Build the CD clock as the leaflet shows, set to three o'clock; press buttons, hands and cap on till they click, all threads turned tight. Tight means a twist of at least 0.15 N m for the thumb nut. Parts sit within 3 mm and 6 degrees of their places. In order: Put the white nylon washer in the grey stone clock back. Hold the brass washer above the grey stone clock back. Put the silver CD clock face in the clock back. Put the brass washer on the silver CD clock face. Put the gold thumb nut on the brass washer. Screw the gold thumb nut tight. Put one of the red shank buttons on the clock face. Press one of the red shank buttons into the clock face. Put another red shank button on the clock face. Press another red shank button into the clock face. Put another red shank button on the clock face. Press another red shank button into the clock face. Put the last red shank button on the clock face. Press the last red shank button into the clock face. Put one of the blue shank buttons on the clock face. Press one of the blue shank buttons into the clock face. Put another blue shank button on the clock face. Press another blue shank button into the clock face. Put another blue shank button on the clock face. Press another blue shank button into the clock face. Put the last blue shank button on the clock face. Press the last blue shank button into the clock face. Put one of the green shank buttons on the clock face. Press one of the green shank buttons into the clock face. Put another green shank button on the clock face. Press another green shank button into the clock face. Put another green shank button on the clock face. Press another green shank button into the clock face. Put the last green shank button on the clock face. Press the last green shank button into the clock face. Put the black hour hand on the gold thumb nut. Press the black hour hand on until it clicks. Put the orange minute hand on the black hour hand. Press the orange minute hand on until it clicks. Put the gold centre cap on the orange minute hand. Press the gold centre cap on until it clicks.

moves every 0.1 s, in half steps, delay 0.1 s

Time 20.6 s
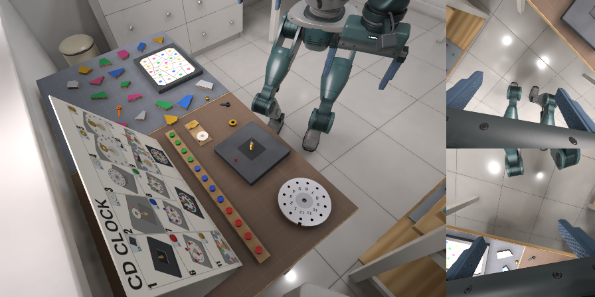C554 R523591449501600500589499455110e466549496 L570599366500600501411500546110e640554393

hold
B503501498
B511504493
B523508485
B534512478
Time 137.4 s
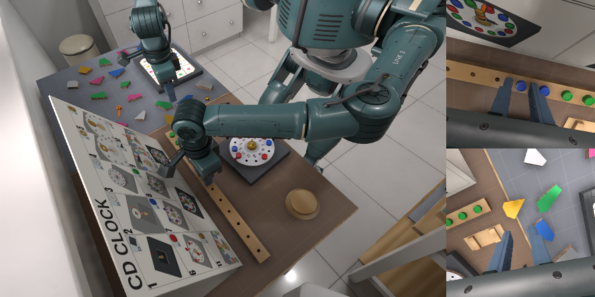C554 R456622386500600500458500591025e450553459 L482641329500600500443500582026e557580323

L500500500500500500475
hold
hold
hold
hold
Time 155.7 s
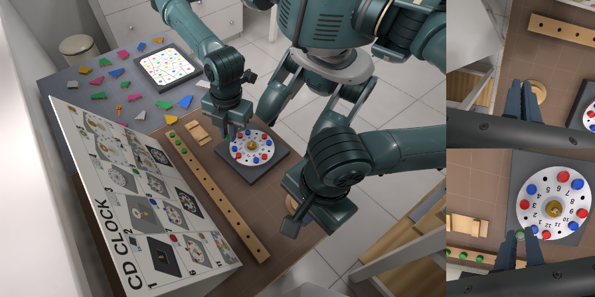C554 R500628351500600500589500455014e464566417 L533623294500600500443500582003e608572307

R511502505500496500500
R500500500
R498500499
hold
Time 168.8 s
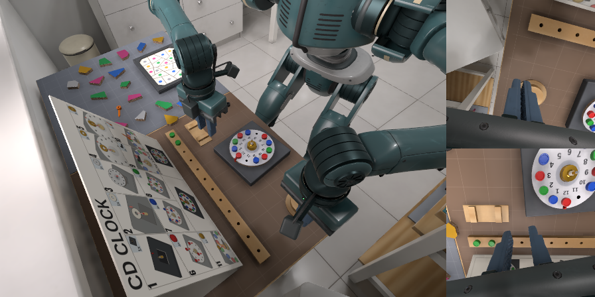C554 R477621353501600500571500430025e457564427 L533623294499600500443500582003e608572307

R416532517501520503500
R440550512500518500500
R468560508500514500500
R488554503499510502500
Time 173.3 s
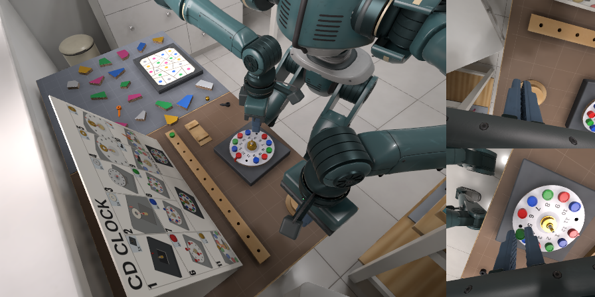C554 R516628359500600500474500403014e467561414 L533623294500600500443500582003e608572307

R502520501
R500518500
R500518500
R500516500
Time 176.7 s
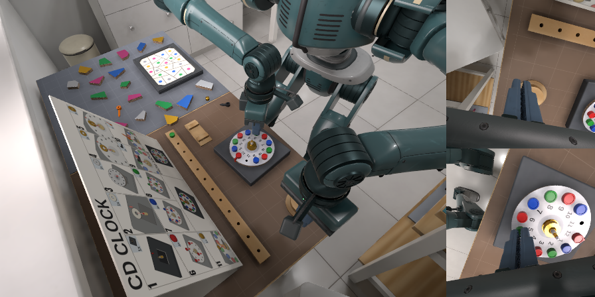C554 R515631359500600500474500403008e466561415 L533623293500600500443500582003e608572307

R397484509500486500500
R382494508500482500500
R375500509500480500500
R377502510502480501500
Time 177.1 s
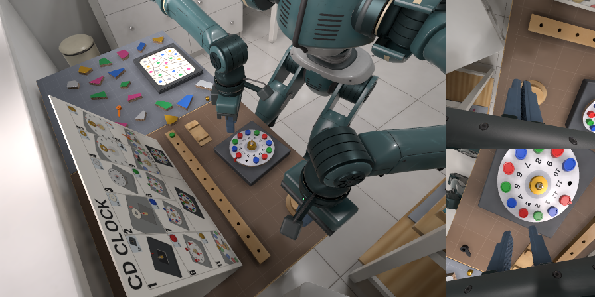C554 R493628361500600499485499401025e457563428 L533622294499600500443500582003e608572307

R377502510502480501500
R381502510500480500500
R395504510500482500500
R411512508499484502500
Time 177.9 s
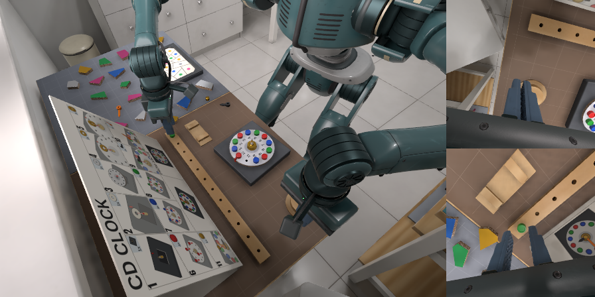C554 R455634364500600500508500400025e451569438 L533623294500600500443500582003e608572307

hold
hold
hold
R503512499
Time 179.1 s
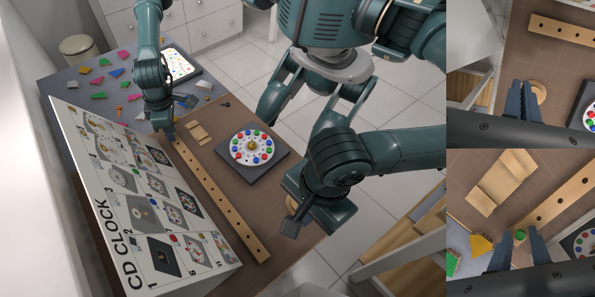C554 R455639364500600500508500400020e451572438 L533623294500600500443500582003e608572307

R500500500500500500500
hold
hold
hold
R500482500e501482503
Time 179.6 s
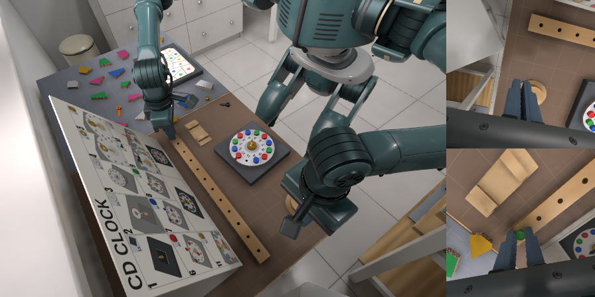C554 R455639364500600500508500400014e451572438 L533623294500600500443500582003e608572307

R503464499
R518446490500504500500
R540444481500510500500
R570462466500516500500
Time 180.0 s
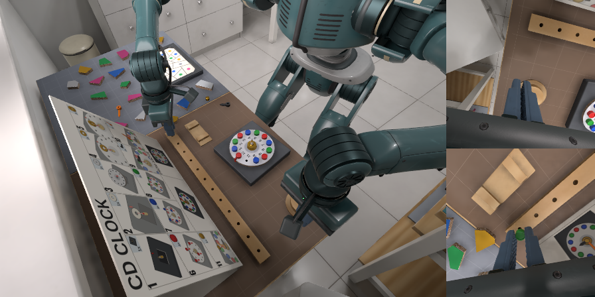C554 R458631362500600500506500400014e452566436 L533623294500600500443500582003e608572307

R596486453500518500500
R608498446500520500500
R609500444500520500500
R608500446500520500500
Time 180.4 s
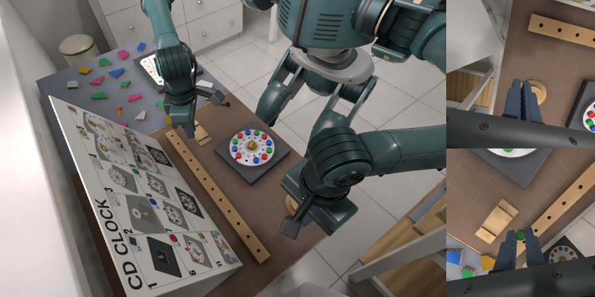C554 R478627352500600500492500400014e460565422 L533623294500600500443500582003e608572307

R603500448498520499500
R594500452498518499500
R582502460500514500500e554494450
R566504466500510500500
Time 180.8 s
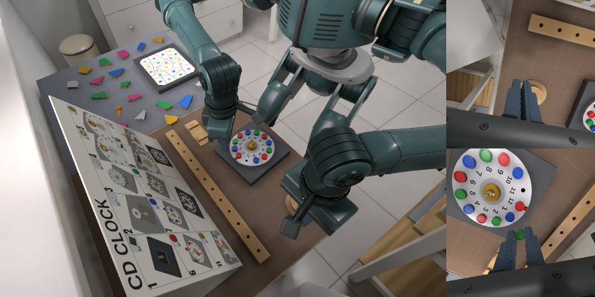C554 R500627341500600500479500402014e472564409 L533623294500600500443500582003e608572307

R549506474498508499500
R528506486
R509502495500502500500
hold
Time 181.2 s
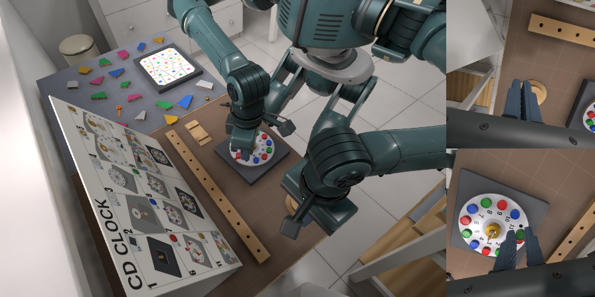C554 R509628337500600500474500403014e477565404 L533623294500600500443500582003e608572307

hold
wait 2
R499508502
R497516501
R498518499
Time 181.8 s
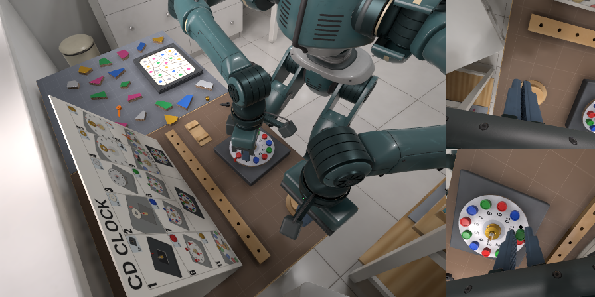C554 R508629337500600500474500404014e477566404 L533623294500600500443500582003e608572307

R500518500
R502518501
R500516500
hold
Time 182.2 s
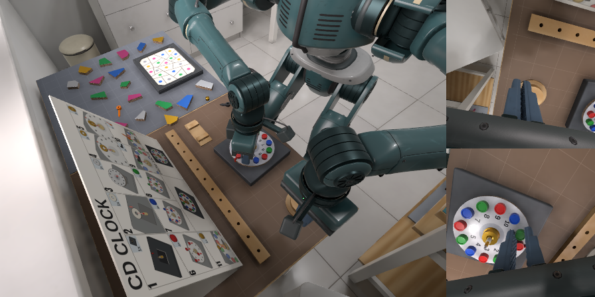C554 R508633337500600500474500404014e477567404 L533623294500600500443500582003e608572307

R500504500
hold
hold
R500502500500500500510
R500502500500500500506
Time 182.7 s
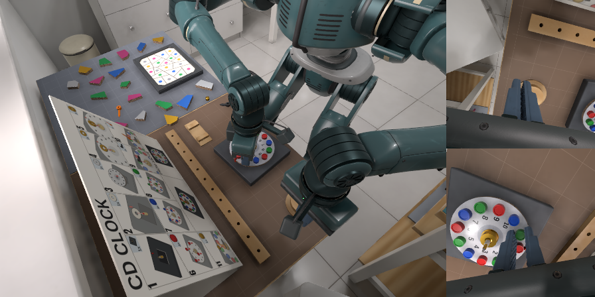C554 R508634337500600500474500404016e477568404 L533623294500600500443500582003e608572307

hold
hold
R500494500
R500486500
R500484500
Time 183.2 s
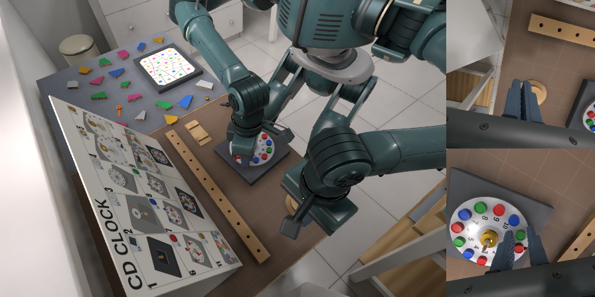C554 R508633337500600500474500404020e477567404 L533623294500600500443500582003e608572307

hold
hold
R500500500500500500486
hold
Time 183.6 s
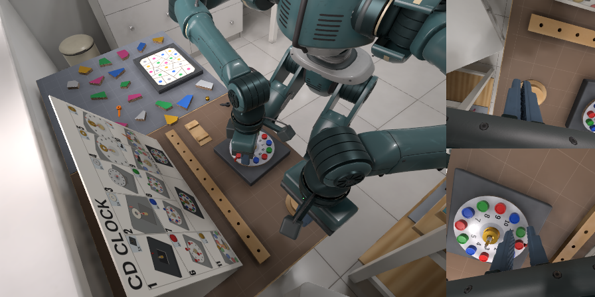C554 R508632337500600500474500404019e477567404 L533623294500600500443500582003e608572307

hold
hold
hold
R500510500
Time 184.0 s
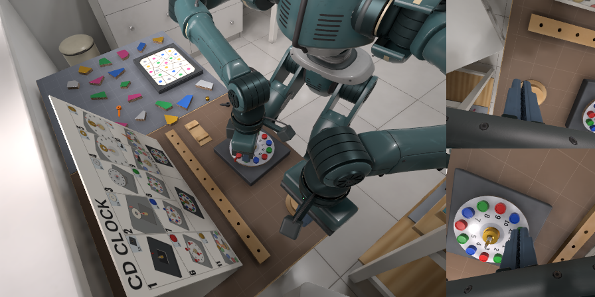C554 R508632337500600500474500404002e477567404 L533623294500600500443500582003e608572307

R500520500
R500526500
R500536500
R499536502
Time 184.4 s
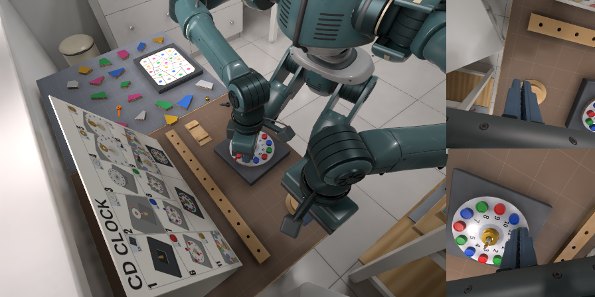C554 R508633337500600499474499404002e477567404 L533622294499600500443500582003e608572307

R499536502
hold
hold
R499500502
R498468505503500499524
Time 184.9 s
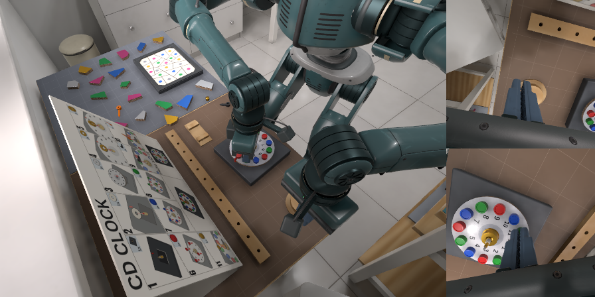C554 R508633337500600500474500404002e477567404 L533623294499600500443500582003e608572307

R492446527500498500500
R488446556
R482472584500496500500
R478490602
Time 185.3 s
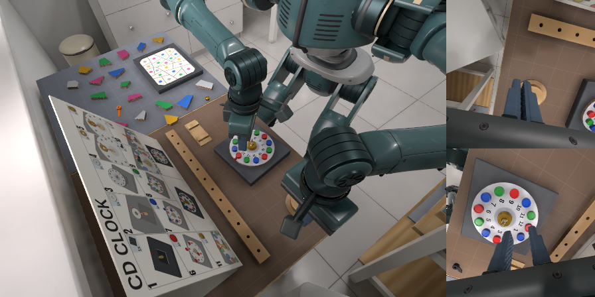C554 R506623348500600499475499403026e469561413 L533623294499600500443500582003e608572307

R478496611500496500500
R477500615500496500500
R476500616501494498500e449486593
R474502616503494499500
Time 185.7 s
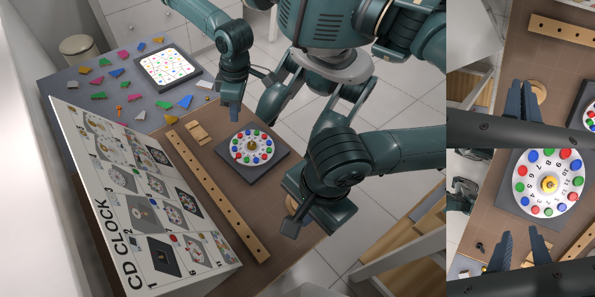C554 R501623372500600499479499402026e456558431 L533623294500600500443500582003e608572307

R477506610
R481516601502496501500
R484538578
R490556551501496498500
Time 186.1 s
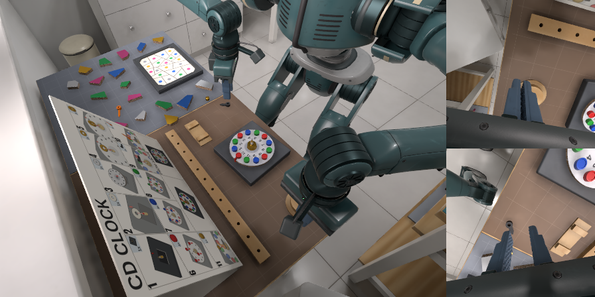C554 R497627393499600499482499402026e449559450 L533622294499600500443500582003e608572307

R495560526
R498552510502498501500
R499530502
hold
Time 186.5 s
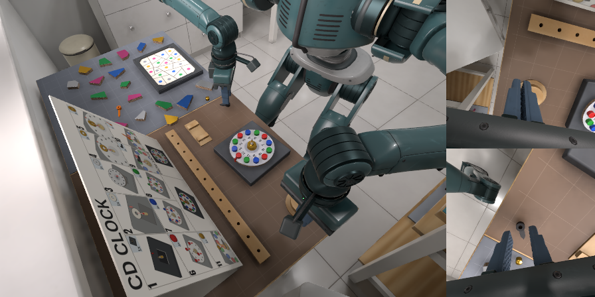C554 R496638396499600500483500401026e448565451 L533623294500600500443500582003e608572307

hold
hold
R503512499
R503522499501502498500
R503524499
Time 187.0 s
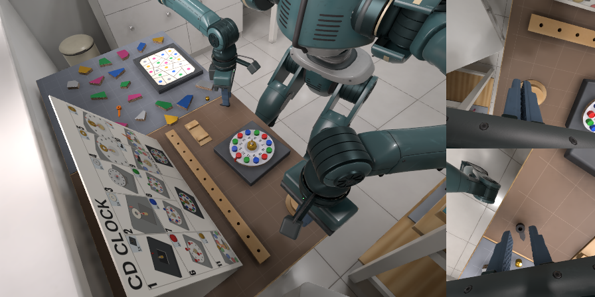C554 R496639396500600500483500401026e448567450 L533623294500600500443500582003e608572307

R500520500e500504496
R502512501
hold
hold
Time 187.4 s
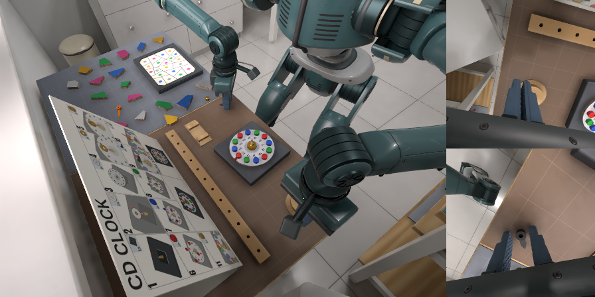C554 R497643396500600500482500402026e448567449 L533623294500600500443500582003e608572307

R500500500498500499474
hold
R500500500500500500500
hold
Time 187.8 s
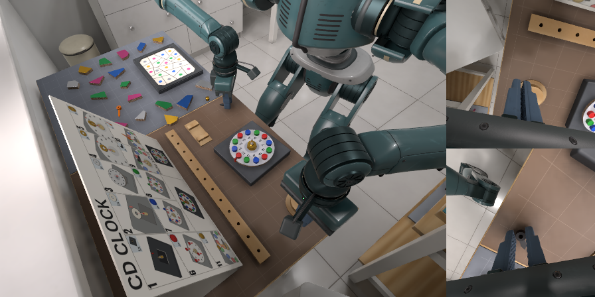C554 R497643396500600499482499402014e448567450 L533623294500600500443500582003e608572307

hold
hold
R500484500
R498462499
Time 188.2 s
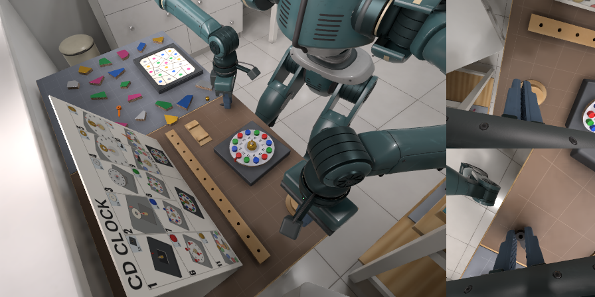C554 R497642396500600500482500402014e448567450 L533623294500600500443500582003e608572307

R498436499500508500500
R501420494500518500500
R512426464500530500500
R524444427500536500500e526462433
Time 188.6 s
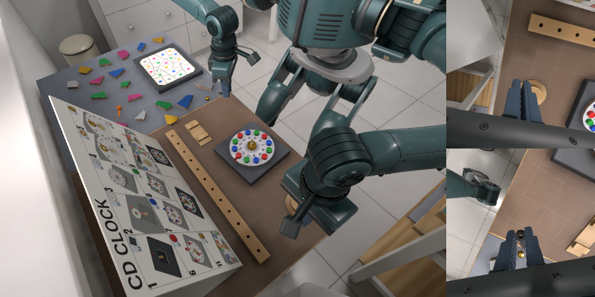C554 R498626393501600499470499405014e449559450 L533622294500600500443500582003e608572307

R532472400502538501500e537470405
R538490388500540500500
R538500386498540499500
R537502389498538499500
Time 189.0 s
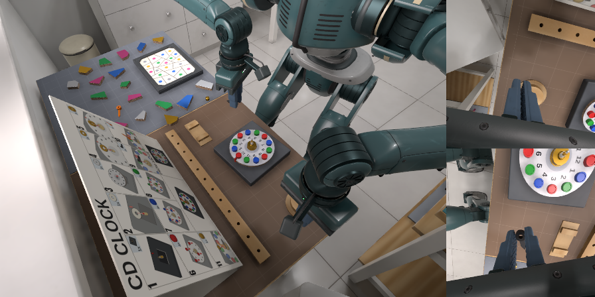C554 R505622370501600500444501417014e459556428 L533623294500600500443500582003e608572307

R534502401498534499500
R531504413498530499500
R523506429497524501500
R516508446497516501500
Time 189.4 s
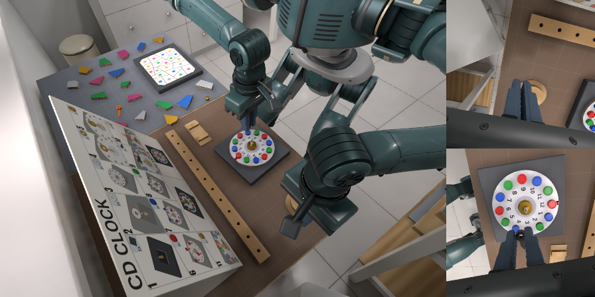C554 R512623351501600500426501432014e469558413 L533623294500600500443500582003e608572307

R507508470499508502500
R502504490500504500500
hold
hold
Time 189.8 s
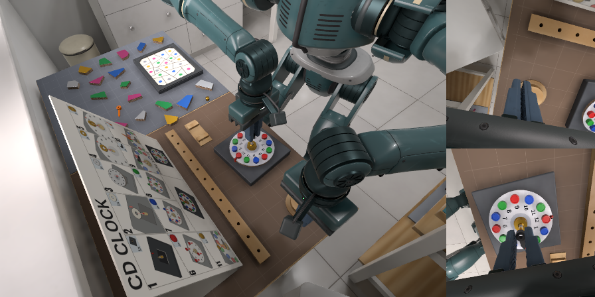C554 R513623348501600500424500436014e472559410 L533623294500600500443500582003e608572307

R499502502
R499506502
R499512502
R500518500
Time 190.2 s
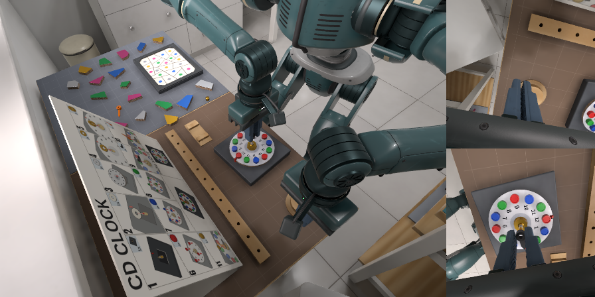C554 R512625348501600500424500435014e472559410 L533623294500600500443500582003e608572307

R500520500
R500520500
R500518500
R500514500
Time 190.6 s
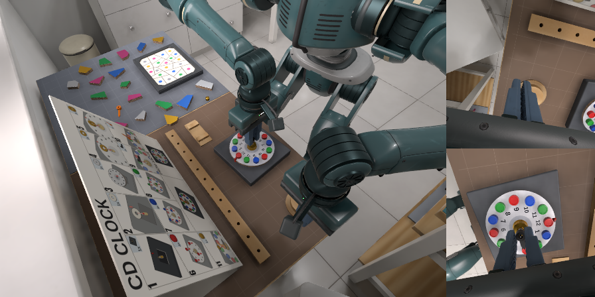C554 R512629348501600500424500435014e472561410 L533623294500600500443500582003e608572307

R500508500
hold
hold
hold
R500504500
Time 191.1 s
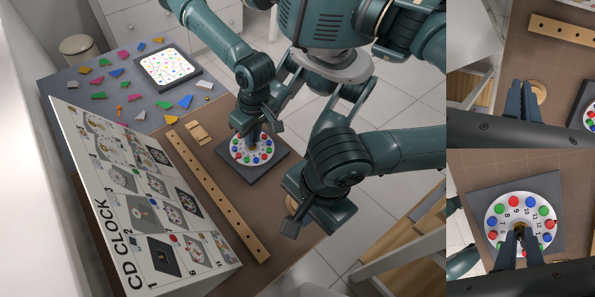C554 R512630348501600499424500435014e472562410 L533623294500600500443500582003e608572307

R500506500499502502500
hold
R500502500500500500510
R500500500500500500506
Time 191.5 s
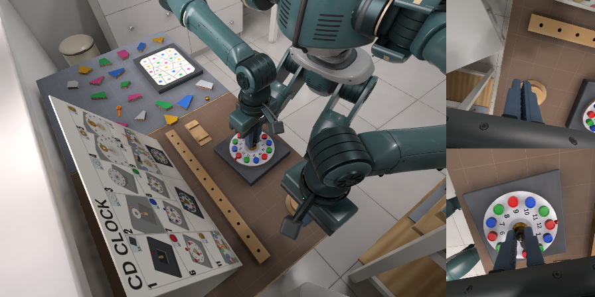C554 R512631348500600499423500436014e472562409 L533623294500600500443500582003e608572307

hold
hold
hold
hold
hold
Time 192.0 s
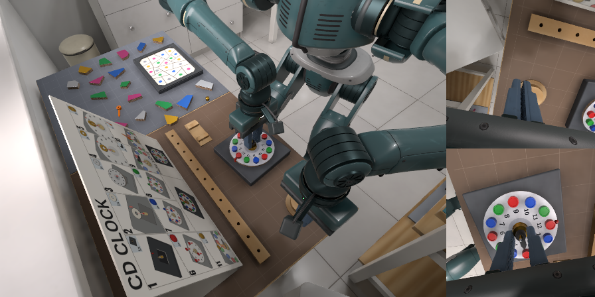C554 R512631348500600499423499436020e472562409 L533623294500600500443500582003e608572307

R500492500
R499484502502500501500
hold
R500496500
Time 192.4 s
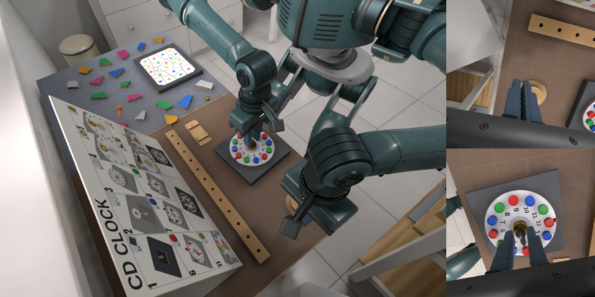C554 R512629348500600500423500436020e472561409 L533623294500600500443500582003e608572307

hold
hold
R500500500500500500490
hold
hold
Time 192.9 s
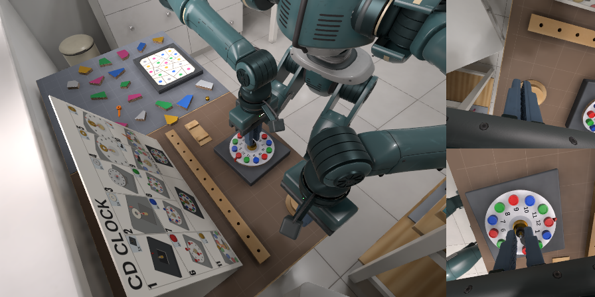C554 R512629348500600500423500436010e472561409 L533623294500600500443500582003e608572307

hold
R500506500
R500516500
R500524500
R500532500
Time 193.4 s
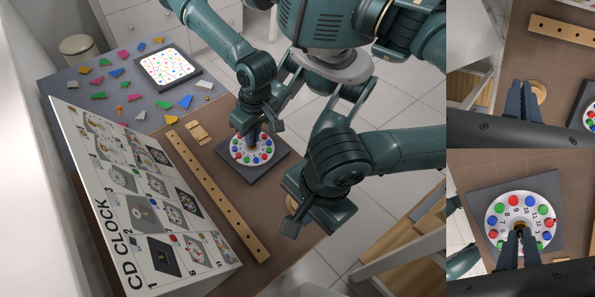C554 R512629348499600499423499436010e472561409 L533622294499600500443500582003e608572307

R499536502
hold
hold
R499500502
